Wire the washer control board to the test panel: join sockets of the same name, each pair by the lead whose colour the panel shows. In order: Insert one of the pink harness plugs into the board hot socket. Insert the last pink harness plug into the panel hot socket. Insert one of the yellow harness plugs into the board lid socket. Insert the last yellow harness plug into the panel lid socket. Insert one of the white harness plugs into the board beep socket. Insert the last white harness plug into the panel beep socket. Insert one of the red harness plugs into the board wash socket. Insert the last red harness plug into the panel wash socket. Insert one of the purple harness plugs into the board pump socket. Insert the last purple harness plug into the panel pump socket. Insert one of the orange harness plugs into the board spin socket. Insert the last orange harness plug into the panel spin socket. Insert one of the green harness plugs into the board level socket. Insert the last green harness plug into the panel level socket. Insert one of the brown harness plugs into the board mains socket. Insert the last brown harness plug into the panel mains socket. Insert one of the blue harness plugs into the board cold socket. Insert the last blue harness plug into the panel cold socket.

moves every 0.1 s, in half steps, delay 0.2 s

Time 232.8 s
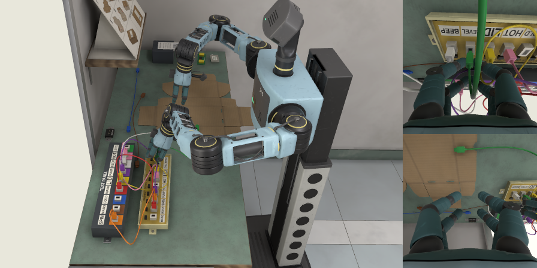C539 R485745604485599499502500400028t519478631i519522631m481522631r481478631e524702673 L463773547459591500504502400005t518510630i519489630m481495628r481504628e511705477

L502522496
hold
L500520496
hold
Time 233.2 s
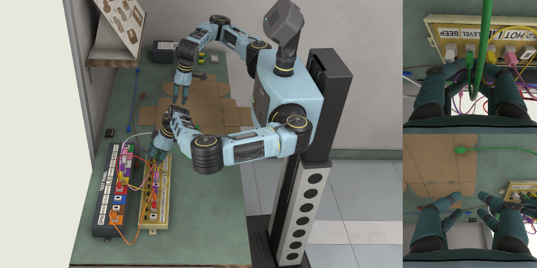C539 R485745604485599499502500400028t519478631i519522631m481522631r481478631e524702673 L463774547459591500504502400005t518509629i519489630m481495628r481504628e511705477

hold
hold
hold
L500526494
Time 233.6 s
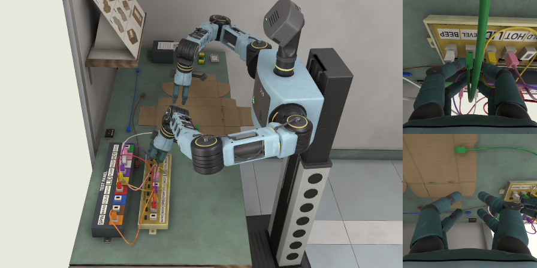C539 R485745604485599499502500400028t519478631i519522631m481522631r481478631e524702673 L463775547459591501504502400005t518509629i519489630m481495628r481504628e511706477

L500536494
L500536494
hold
L500516496
L500504496
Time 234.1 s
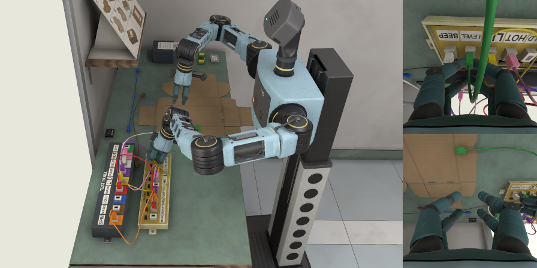C539 R485745604485599499502500400028t519478631i519522631m481522631r481478631e524702673 L463776547459591501504502400004t518509629i519489630m481495628r481504628e511706477

L500502496
hold
hold
hold
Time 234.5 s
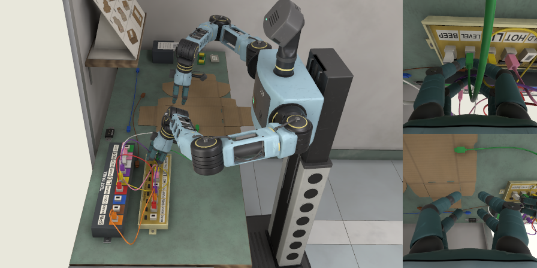C539 R485745604485599499502500400028t519478631i519522631m481522631r481478631e524702673 L463776547460592501504502400005t518509629i519489630m481495628r481504628e511706477

R510510500500512500500 Lt501474484i500540469m500533473r500467473
R518520504500530498500 Lt501486493i500525486m500518489r500483489
R532538508500558496500 L504498496t501502501i500503499m500496501r500505501
R542552513502584496500 L508488496t500509502i500494501m500487503r500513503
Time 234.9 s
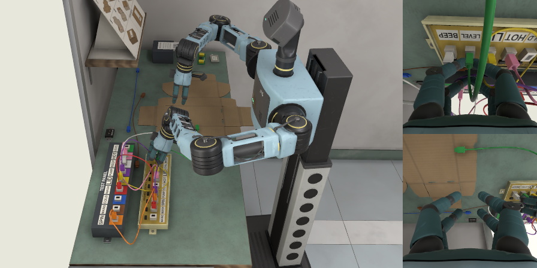C539 R485745604485599500499500400028t519478631i519522631m481522631r481478631e524702673 L463776547459591501504502400005t518509629i519488630m481495628r481504628e511706477

R552564515502606496500 L518464496t500509502i500493501r500515503
R556572517502618498500e508512504 L530438496t500510502i500492501m500489503r500516503
R552576519504624500500 L544410499t500507500i500493500m500491501r500516501
R544578523506626502500 L554390497t500505500r500506500e510440476
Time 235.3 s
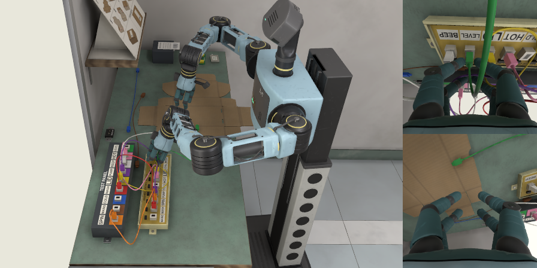C539 R491754606489599506456501410028t519478631i519522631m481522631r481478631e525705674 L464773546459591500504502400018t519517631i519483631m481485630r481515630e512704475

R538578527508624504500 L560382489i500498500r500501500e514438472
R536574527508616506500 L564386473500500496500t500502500r500497500e523440460
R532562522508596506500 L567410439500500492500t500499500e537456437
R526546518506570506500 L567438405498500486500e555468409
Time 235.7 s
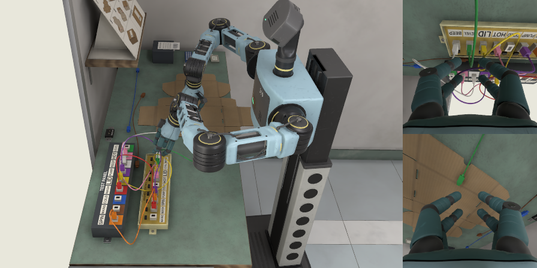C539 R498766610495599515409502458028t519478631i519522631m481522631r481478631e526708674 L472756546459591501504503400029t519523631i519478631m481478631r481524631e514695470

R516528510504542504500 L568466369498500482500
R510514504502522502500 L568484347498500478500
L570496335498502476500
L570500331498502476500
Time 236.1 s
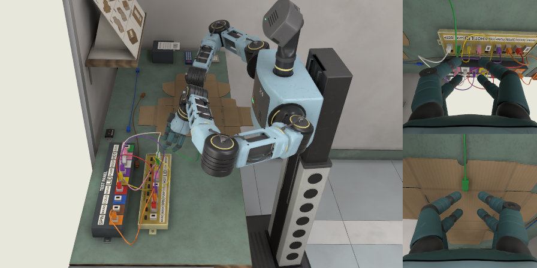C539 R502773613499598519400500495028t519478631i519522631m481522631r481478631e527709674 L483746531465594501504502400028t519522631i519478631m481478631r481522631e525692454

L568502335498502476500
L564502345498500476500
L554502375498500480500
L541504407498500484500
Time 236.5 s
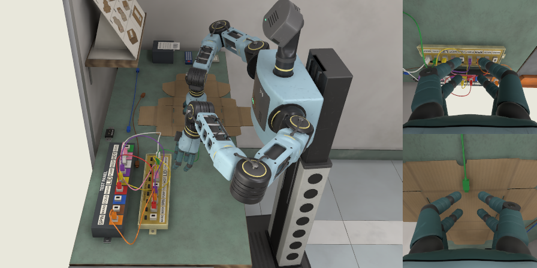C539 R502773613500598519400500498028t519478631i519522631m481522631r481478631e527709675 L493745505476597501503502400028t519522631i519478631m481478631r481522631e547695436

L527502444
hold
L506502488498500498500
hold
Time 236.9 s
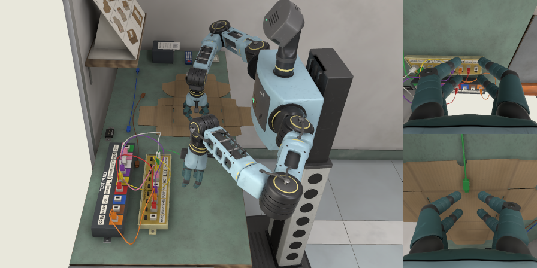C539 R502773613499598519400500497028t519478631i519522631m481522631r481478631e527709674 L499745491484599501503501400028t519522631i519478631m481478631r481522631e557697432

hold
L502502500
R502504500502500500500m500499500r500501500
R506516500512498500500t500504499i500494499m500493498r500507498
R510532502522498500500t500501500i500499500m500499500r500501500
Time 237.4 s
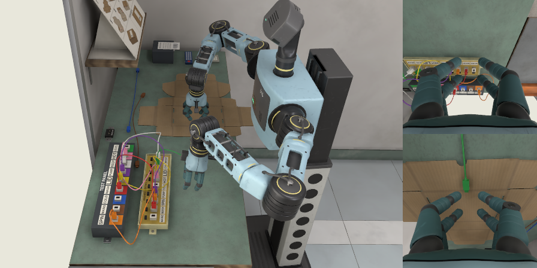C539 R502773613499598519400500497028t519478631i519522631m481522631r481478631e527710674 L500745489485599500503501400028t519522631i519478631m481478631r481522631e558697432

R512550506532498502500t500505499i500493498m500493498r500507498
R512562510532498502500t500499501i500501501m500502501r500498501
R510556512524498502500
R508544512t500504500i500498501m500498501r500502501
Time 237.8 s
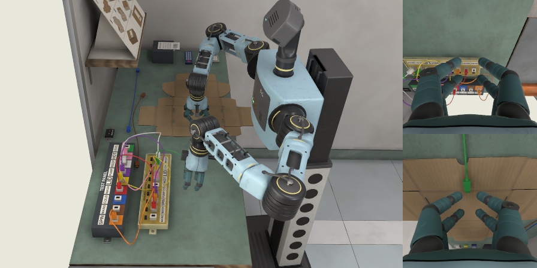C539 R503777614499596528400500497022t519480631i519519630m481518630r481482630e523712671 L500745489485599500503500400028t519522631i519478631m481478631r481522631e558697432

R504528510506500500500t500505500i500496500
Rt500506500i500495500m500495500r500505500
Rt500505500i500495500m500495500r500505500
Ri500495500m500495500r500505500
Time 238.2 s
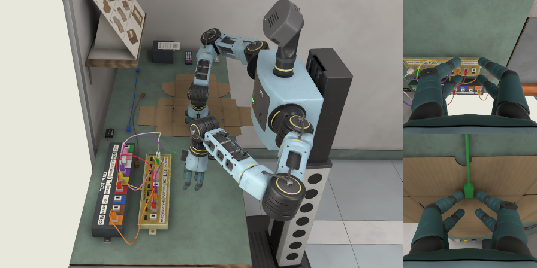C539 R504784616499592538400500496016t519484631i519516631m481516631r481484631e520717668 L500745489485599500503500400028t519522631i519478631m481478631r481522631e558697432

R500506502t500512495i500483493m500483493r500517493
Rt500522488i500468481m500470481r500530481
R502494502t500524486i500464476m500469478r500531478
R504480502t500520490i500469481m500478485r500523485 L502500504500502500500
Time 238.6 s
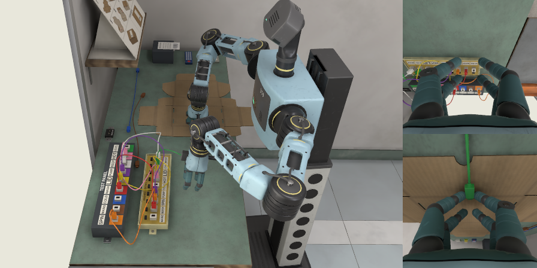C539 R504784616499592538400500496010t519488631i519514631m481506629r481494629e520717668 L500745489485599500503501400028t519522631i519478631m481478631r481522631e558697432

R502454500498498498500t500516492i500473485m500482489r500518489 L504494516500512498500e488488504
R502432496494498496500t500510496i500481491m500490495r500510495 L502486532500528496500
R500422486482492490500t500506498i500487495m500495498r500505498 L501472562500554492500
R500424476470488482500t500509496i500483492m500492496r500508496 L501460592502578488500
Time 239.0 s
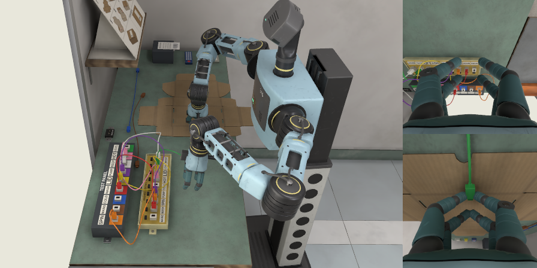C539 R504780616499593538400501496009t519488630i519513631m481505628r481495628e520715669 L500745491485599501500501400028t519522631i519478631m481478631r481522631e557696432

R499434464454482471500t500512495i500480491m500489494r500512494 L500450618504598486500
R497442454442476465500t500514494i500478489m500486492r500514492 L500444632506610486500e391462564
R495450446435474461500t500515493i500475486m500483490r500517490 L502442638510616488500
R495452442429472459500t500517491i500473484m500481488r500519488 L502440640514620490500
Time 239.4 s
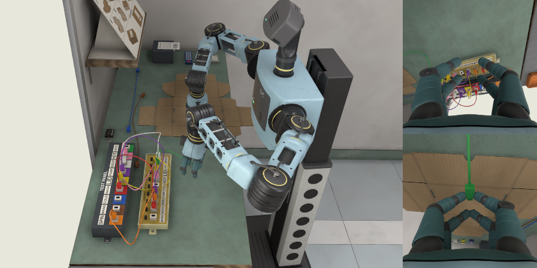C539 R504770613505597526401508490009t519488630i519513631m481506628r481494628e523710672 L500740502492600505466502406028t519522631i519478631m481478631r481522631e547693436

R495454440427472459500t500518491i500472483m500480487r500520487 L504440642520620492500
R495456438423472461500i500471483 L502440642524620494500
R495456438420474467500t500519491i500469481m500478486r500522486 L502440642528618496500e416490607
R495458438418478471500t500519490m500478485r500522485 L502440640530618498500e424492613
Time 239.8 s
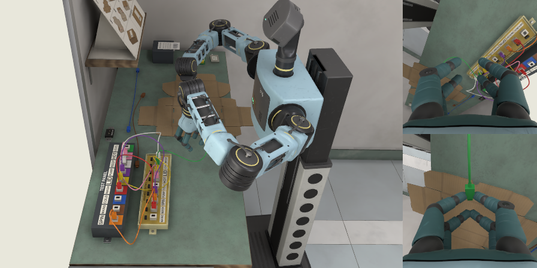C539 R504761602528595489408523467008t519488630i519513630m481505628r481495628e527708674 L500729527506599513413511453028t519522631i519478631m481478631r481522631e526688453

R497458438416480475500 L504442642534616500500e434496617
R497458440416480475500e492512494 L504446640538614503500e442504621
R497460440418482477500 L504460636540610505500e452514619
R497464444424484479500i500468480m500477485r500523485 L504476628542602507500e462520613
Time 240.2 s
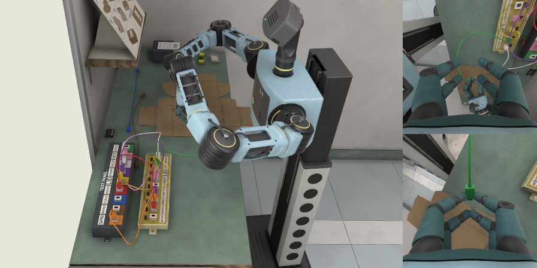C539 R503754592546577456418519446008t519488630i519513630m481505627r481495628e527710674 L500719550519596521403515517028t519522631i519478631m481478631r481522631e515687472

R497472454438488483500 L504492604536582507500
R498480466456492487500 L505504578528560506500
R500488478474496494500 L503506546518534504500
Rt500514494i500475486m500484491r500516491
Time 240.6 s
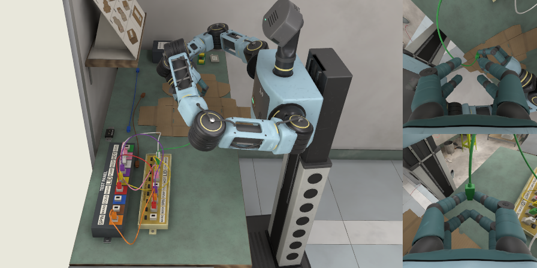C539 R503747583559549436425504434008t519488630i519513630m481505627r481495628e524713672 L501715570530592527426505567028t519522631i519478631m481478631r481522631e510690488

Rt500508497i500483492m500492496r500508496
R502502496498500500500t500507498i500485493m500494497r500506497
R502502498t500508497
hold
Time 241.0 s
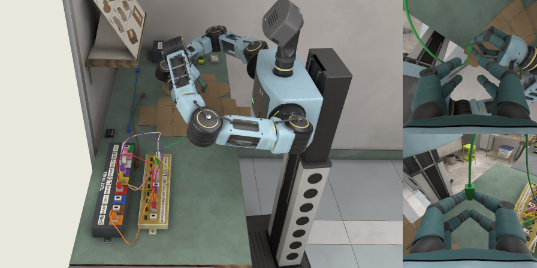C539 R503746581560543433426500433009t519487630i519513630m481506628r481494628e524714672 L501715574531591528433500574028t519522631i519478631m481478631r481522631e509691490

hold
hold
L504500496
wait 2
L502502496
hold
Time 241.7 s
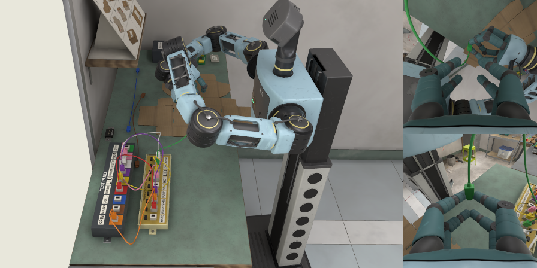C539 R503746581561542433426500433010t519487630i519513630m481506628r481494628e524714672 L501715574531591529433500574028t519522631i519478631m481478631r481522631e509691490

hold
L510518502502500502500t500497499i500504499m500504499r500496499
L518538508504502506500t500491497i500514496m500514496r500486496
L530566516506502508500t500496499i500506498m500506498r500494498
L536586523506502510500t500491497i500515495m500514495r500485495e498534488
L538592525506500508500t500504502i500494502m500495502r500505502
